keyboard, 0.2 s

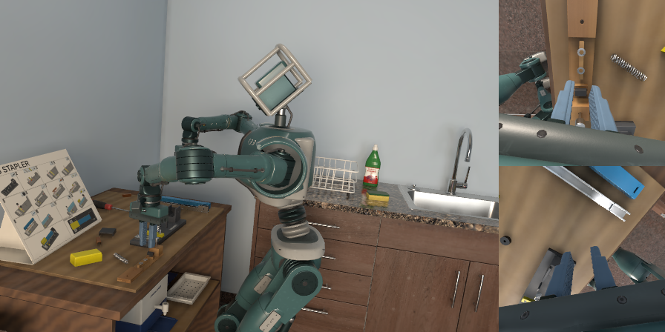R -221 394 1746, 0 100 0, 85 0 53, 25. L -267 501 1245, 0 100 0, -91 0 42, 22. Base. Camera 577, 2 19 98, 100 -9 0

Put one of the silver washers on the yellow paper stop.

L> f9 s10 q8
